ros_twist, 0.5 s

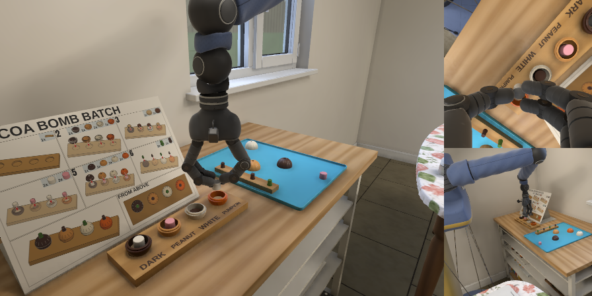R 645 131 101, -1 -1 -100, 64 77 -1, 9, tips 0 -17 159, 15 14 160, -15 14 160. Base. Camera 173 450 415, 76 -54 -37, -58 -81 -1

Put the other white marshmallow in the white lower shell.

twist: {linear: {x: 0.039, y: 0.083, z: -0.039}, angular: {x: 0.00, y: 0.00, z: 0.00}}
gripper: {position: 0.007}
thumb: {thumb_x: 0.000, thumb_y: 0.000, thumb_z: 0.000}
index: {index_x: 0.000, index_y: 0.000, index_z: 0.000}
middle: {middle_x: 0.000, middle_y: 0.000, middle_z: 0.000}
cmd_vel: {linear: {x: 0.000, y: 0.000}, angular: {z: 0.000}}
